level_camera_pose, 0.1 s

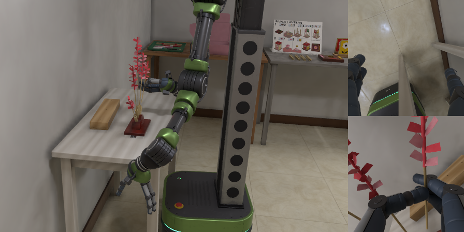R -127 482 1640, -100 -6 4, -2 71 70, 0, tips 0 22 122, 12 19 146, -12 21 146. L -106 768 1120, -12 99 -2, -85 -9 52, 126, tips 0 75 145, 12 -74 147, -12 -74 147. Camera 1381, 2 36 93, 100 -4 0
R468621660400494504498571570000t500500500i500500500m500500500 L474692530488599498415491552126t500500500i500500500m500500500

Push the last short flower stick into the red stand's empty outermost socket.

R468621659400493504498572570000t500501501i500490497m500491498
